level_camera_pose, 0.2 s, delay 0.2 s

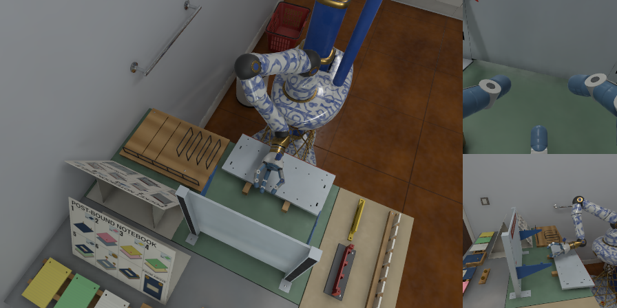R 135 1162 482, -35 19 -92, -86 33 39, 62, tips 0 -39 147, 34 19 147, -34 19 147. Base. Camera 1264, 0 88 48, 100 -1 0
R534790370465519408414533539062t500500500i500500500m500500500 B500500500

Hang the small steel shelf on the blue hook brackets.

R533791371457502410421548538061t500500499
